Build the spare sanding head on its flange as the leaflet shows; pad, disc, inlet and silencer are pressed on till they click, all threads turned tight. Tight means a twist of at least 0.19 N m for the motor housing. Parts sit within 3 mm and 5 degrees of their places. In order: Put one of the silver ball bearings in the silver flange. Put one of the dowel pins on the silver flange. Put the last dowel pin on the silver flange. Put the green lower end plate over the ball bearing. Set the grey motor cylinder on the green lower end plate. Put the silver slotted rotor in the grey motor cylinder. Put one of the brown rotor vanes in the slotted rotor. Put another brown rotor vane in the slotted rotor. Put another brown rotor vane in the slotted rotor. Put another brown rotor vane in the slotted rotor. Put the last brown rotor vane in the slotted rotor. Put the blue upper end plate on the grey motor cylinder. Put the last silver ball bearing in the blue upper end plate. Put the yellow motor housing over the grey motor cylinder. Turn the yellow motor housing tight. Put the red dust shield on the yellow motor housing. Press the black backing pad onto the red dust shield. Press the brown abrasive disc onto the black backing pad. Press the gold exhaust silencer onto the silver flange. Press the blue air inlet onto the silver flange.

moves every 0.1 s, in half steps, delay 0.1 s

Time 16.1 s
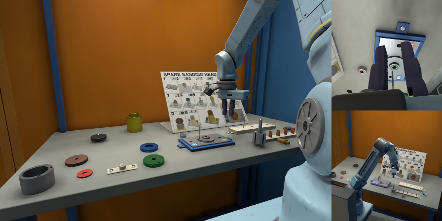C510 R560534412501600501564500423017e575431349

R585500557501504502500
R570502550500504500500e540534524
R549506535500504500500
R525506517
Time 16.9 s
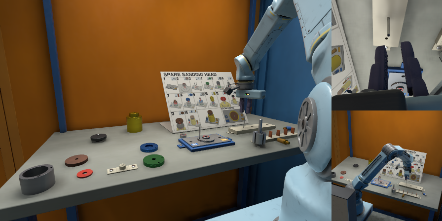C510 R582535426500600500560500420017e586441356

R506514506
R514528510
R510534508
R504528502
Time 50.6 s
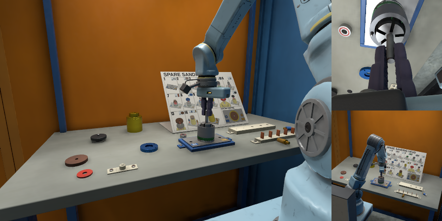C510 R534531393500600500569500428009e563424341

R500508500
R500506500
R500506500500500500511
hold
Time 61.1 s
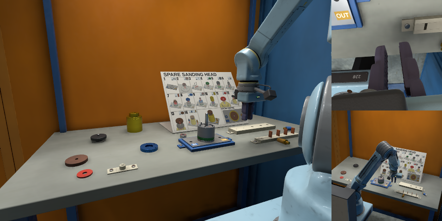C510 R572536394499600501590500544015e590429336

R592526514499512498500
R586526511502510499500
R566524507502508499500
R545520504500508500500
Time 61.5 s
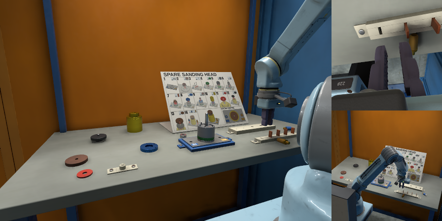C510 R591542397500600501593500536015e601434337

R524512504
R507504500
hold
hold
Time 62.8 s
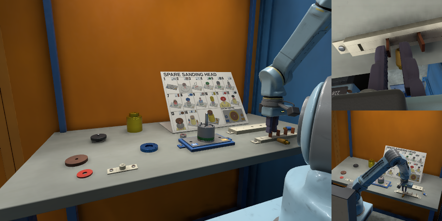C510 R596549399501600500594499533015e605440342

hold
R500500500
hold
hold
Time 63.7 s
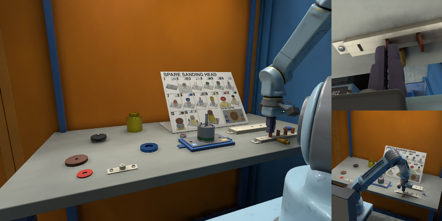C510 R596549400501600500594499533002e605440342

R480450499500516500500
R462462501500530500500e471476488
R447482499500544500500
R436496496501556502500
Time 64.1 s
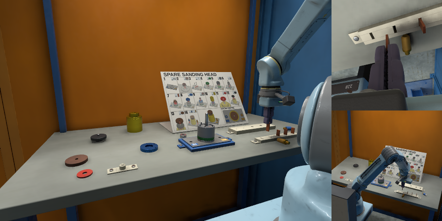C510 R592539400501600500598499522002e600434338

R421496492501560502500
R411490484498562501500
R410482482500562500500
R411478484500562500500
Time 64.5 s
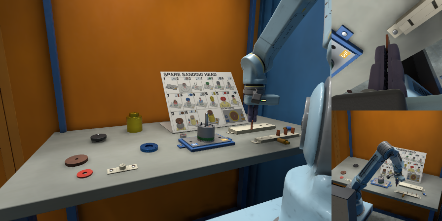C510 R575538397500600500597500477002e587430340

R419474488498562501500e445480493
R421468492498564501500e447480489
R421464496501564502500e448482486
R425464501501562502500e451486487
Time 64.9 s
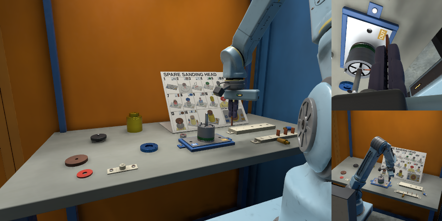C510 R556532395500600500575499434002e573424338

R435476502500560500500e458492494
R446492501500554500500
R468514502500534500500
R486528500
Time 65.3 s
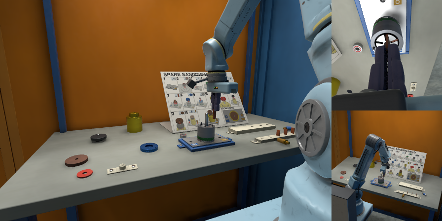C510 R542527395500600500539500408002e564422337

R496522500
hold
hold
hold
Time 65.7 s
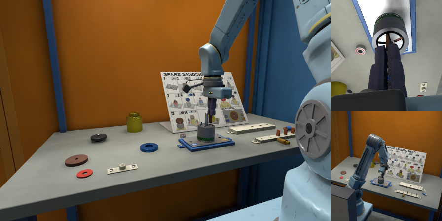C510 R540531395500600500534500406002e563424340

hold
R497504499
R496508498
R496510498
R499510498
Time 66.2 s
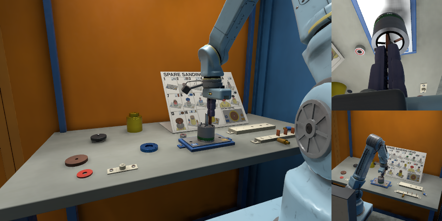C510 R539532394500600500534500406002e562424340

R500510500
R500510500
R500510500
R500510500
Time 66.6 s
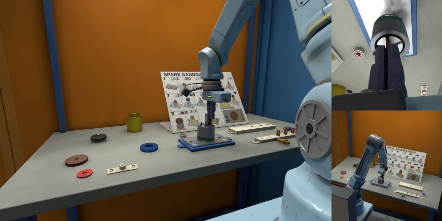C510 R539534394500600500534500406002e562425341

R500510500
R500510500
R500512500
R500512500
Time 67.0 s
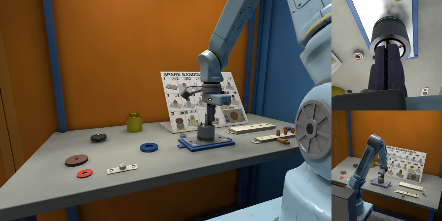C510 R539536394500600500534500406002e562426343

R500510500
R500510500
R500510500500502500500
R500508500500502500510
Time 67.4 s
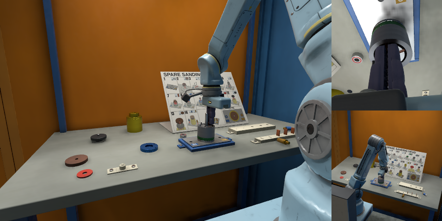C510 R539539394500600500534500406002e562427345

R499502498500500500506
hold
R500500500
hold
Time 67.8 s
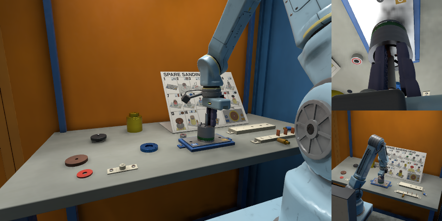C510 R539539394500600500534500406012e562427345

R500500500
hold
hold
hold
hold
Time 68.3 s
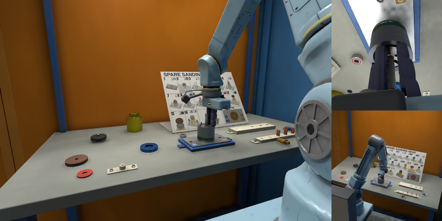C510 R539539394500600500534500406012e562427345

hold
R499494503
R499474503
R500450500
R502430499
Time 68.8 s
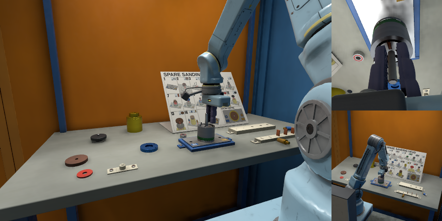C510 R539535395500600500534500406012e562426344

R507424500
R519436497500492500500
R533456495500480500500
R546492494498464501500e529496486
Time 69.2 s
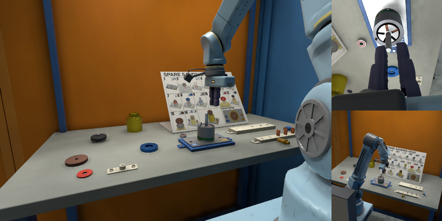C510 R542521394500600500538500408012e562421333

R559522492498448501500e540504503
R573542495500442500500e546512513
R582550497502440499500
R584548505499440498500
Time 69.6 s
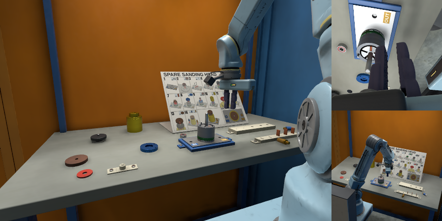C510 R556526393500600500570500429012e570421332

R585538514499440498503
R591534522500440500500
R592528524500442500500
R591526520502442499500e571532511
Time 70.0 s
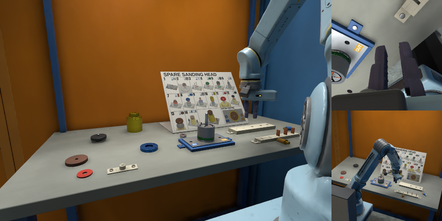C510 R576534397500600500595500468015e583427337

R591526515502442499500
R593528511500446500500
R589528509500452500500
R574524507502454499500
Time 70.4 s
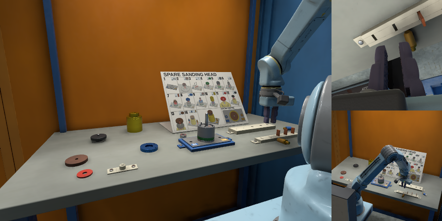C510 R596541400500600500599500510015e599434339

R550518503502458499500
R523510502499476498500
R507504500499492498500
hold
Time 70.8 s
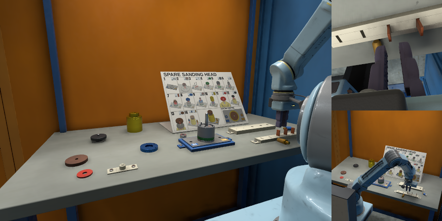C510 R605544401500600500594500534015e607439339

hold
R497510507501502502500
R497520514501504502500
R499524513
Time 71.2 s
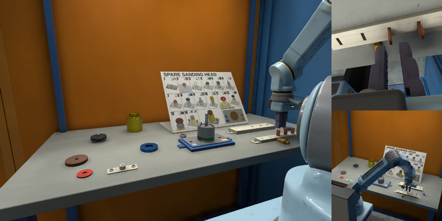C510 R605545402500600500594500533015e608440339

R499520506
R503510501
R506502501
hold
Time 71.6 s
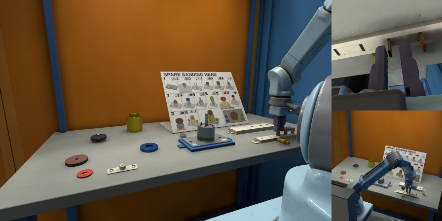C510 R605549403500600500595500532015e608442342

hold
R500500500500500500485
hold
hold
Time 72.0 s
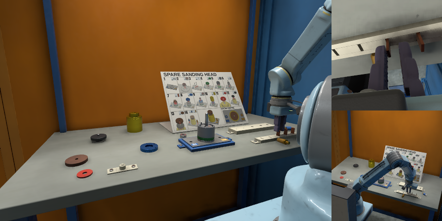C510 R605549403500600501595500532011e609443342

hold
hold
hold
hold
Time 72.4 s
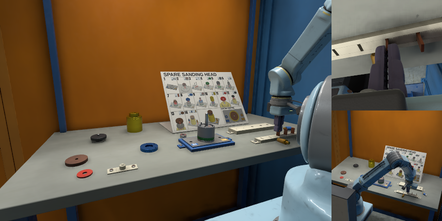C510 R605549403500600501595500532002e609443342

hold
R497476499e499490487
R490454499e490478478
R466448496500504500500e473468480
R439454494500508500500e460464486
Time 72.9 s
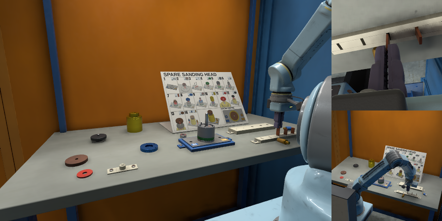C510 R605544403500600501595500532002e608440340

R416470492500510500500e452468495
R405484490500510500500e450474504
R402488492500512500500
R404484495500512500500
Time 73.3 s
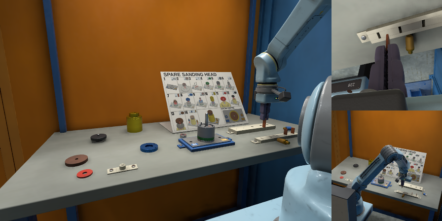C510 R587537401500600501597500526002e597433339

R405480497500512500500
R403476498500512500500
R403472498499512503500
R406470499499512503500e458488501
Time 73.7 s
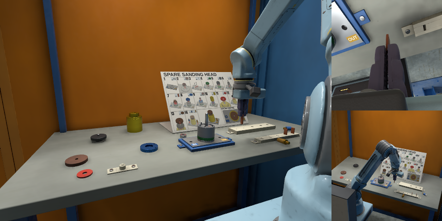C510 R566532400501600501599499516002e585428340

R405468497500512500500e456488498
R407470493500510500500e456488498
R414486492500510500500e458494506
R426504493500508500500e465502516
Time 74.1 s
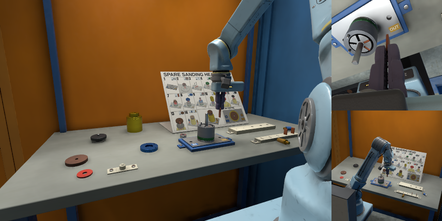C510 R545526399500600501600500507002e575426340

R455524496
R482532498
R497522499
hold
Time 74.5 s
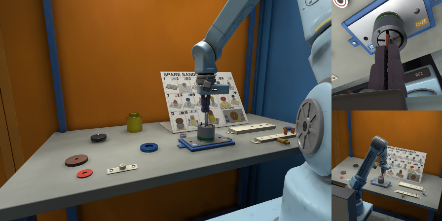C510 R535529398500600501600499504002e570427344

R500500500
hold
R499500498500502500500
R500502496
R501506494501500502500
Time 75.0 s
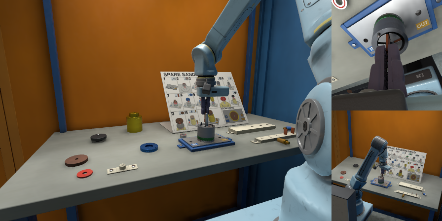C510 R534530398500600501600500503002e569428345

R501508494
R500508496
R499510498
R500512500
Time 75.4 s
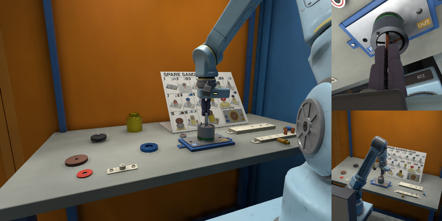C510 R535532397500600501600500503002e570428345

R500510500
R500510500
R500510500
R500510500
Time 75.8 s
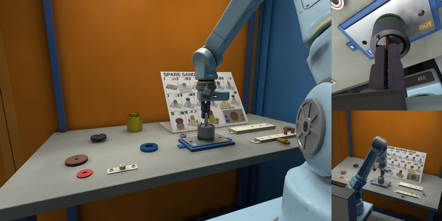C510 R534534397500600501600500503002e569428346

R500510500
R500510500
R500510500
R500508500500500500510
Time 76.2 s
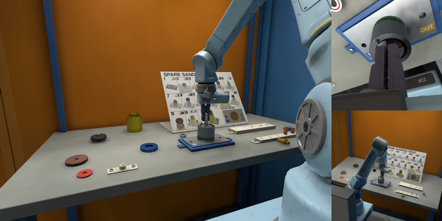C510 R534536397500600501600500503002e569429347

R500504500500500500506
hold
hold
hold
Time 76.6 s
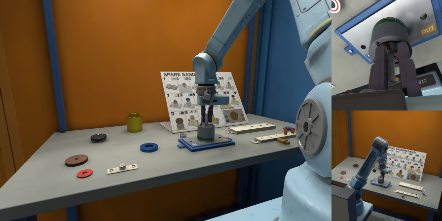C510 R534538397500600501600500503012e569430348

hold
R500498500
R499494498
R499474498
R500452500
R503432501
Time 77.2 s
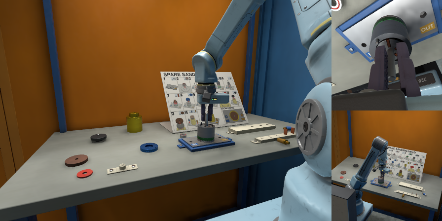C510 R534535396500600501600500503012e569429346

R508426502e506474453
R527430501500498500500e513476454
R549442502500496500500e519480456
R573474503500492500500
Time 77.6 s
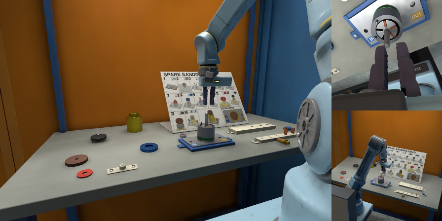C510 R537520397500600502600500504012e570423336

R590506503500490500500
R599524505497488499500
R596528505499488498503
R596528509500488500503
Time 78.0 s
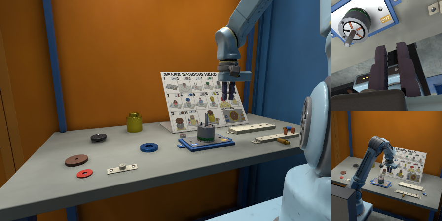C510 R555518397500600501599500511012e578422332

R595524510500490500500e554520506
R599526512499490498500
R599526512499488498500
R595526510500488500500
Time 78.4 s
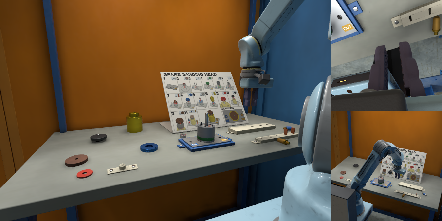C510 R577524400500600501598500520015e589427333

R595528510500490500500
R595530510501490497500
R593534511501490497500e555534507
R584542508500492500500
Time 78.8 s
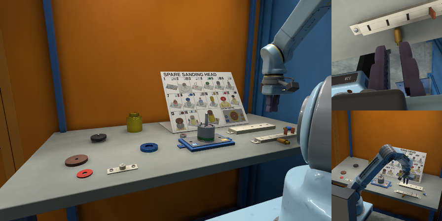C510 R598531402500600500596500528015e600432335

R571552507500492500500
R545550507
R520540501
R507524500
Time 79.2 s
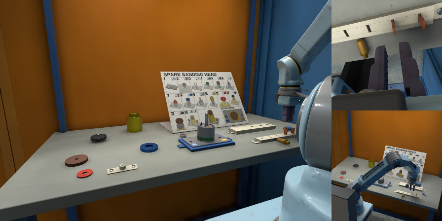C510 R614541404500600500594500534015e610441338

hold
hold
hold
R497510507
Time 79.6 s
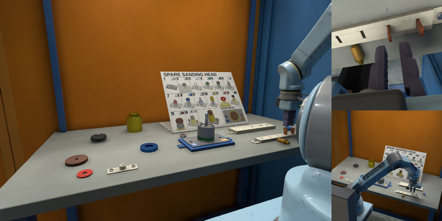C510 R615544404500600500594499533015e611443339

R496520512
R498522511
R502518506
R502510503
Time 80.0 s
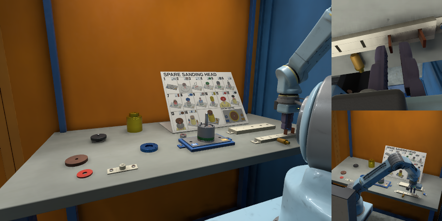C510 R614548406500600500594499533015e612445342

R503504501
hold
R500500500500500500485
hold
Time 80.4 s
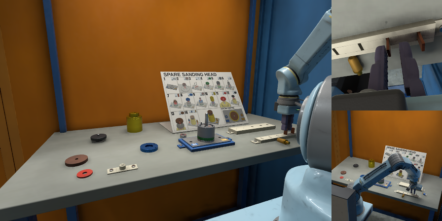C510 R615549406500600501594499533015e612446343

hold
hold
hold
hold
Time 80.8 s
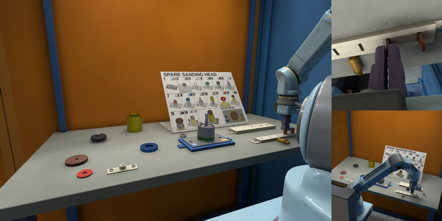C510 R615549406500600501594499533002e612446343

hold
hold
R498476501
R493450500
R470440498500492500500
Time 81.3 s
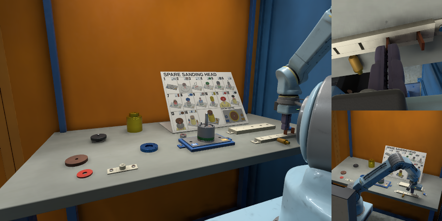C510 R614547406500600500594500533002e612445342

R445448500500482500500e475470483
R419468500500474500500
R404486503499470503500
R395492506498468501500
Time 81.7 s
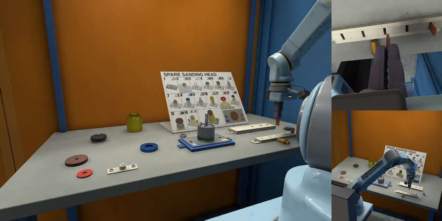C510 R603536406501600501590499544002e606438339

R397492510500470500500
R398490516500472500500
R399490520500474500500e468502528
R401488524501474502500
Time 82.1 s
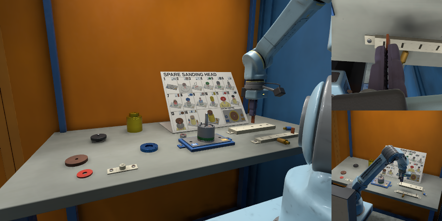C510 R580534408500600500577500564002e597436343

R399484525501474502500
R400484526500474500500
R398482523500474500500
R401478505500472500500
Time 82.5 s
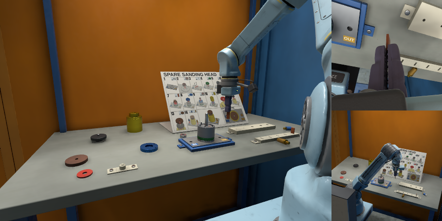C510 R558531414500600501562500578002e588437350

R407474482500470500500
R422472453501470502500e476478482
R442476428501472502500e486470464
R458492417500474500500e491470460
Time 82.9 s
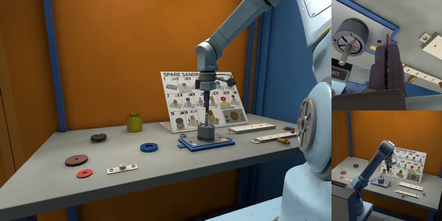C510 R537525410500600501543499590002e580434351

R468512421498478501500e490478470
R482530450498488501500e496494493
R494536480
R498526497
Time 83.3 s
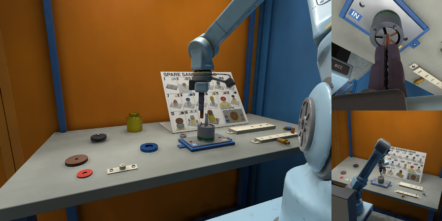C510 R530527394499600501529499596002e578430346

R500508500500500500500
hold
R500500500
hold
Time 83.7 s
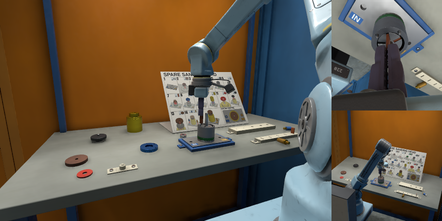C510 R530530394499600501529500596002e578431347

R503502498498498501500
R506506498
R506508498498498501500
R502510499
R500510500
